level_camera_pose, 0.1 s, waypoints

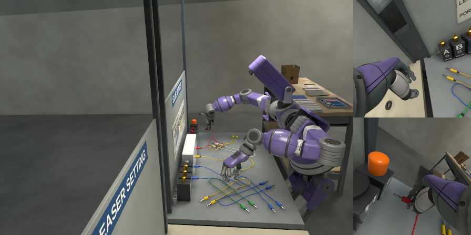R 225 815 2100, -4 100 -1, 20 2 98, 8, tips 15 37 124, 24 60 126, 6 59 125, -10 42 56. L 218 675 1096, -1 100 0, 98 1 22, 26, tips 15 -26 124, 23 -67 126, 6 -67 125, -10 -41 66. Base. Camera 899, -2 32 95, 100 5 0
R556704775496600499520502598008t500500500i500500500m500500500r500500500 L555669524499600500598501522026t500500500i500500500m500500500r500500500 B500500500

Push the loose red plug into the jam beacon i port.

R555705779496600500517501599000t502515494i499492497m500493496 L554669524500600500597501523027m501501501r500500499
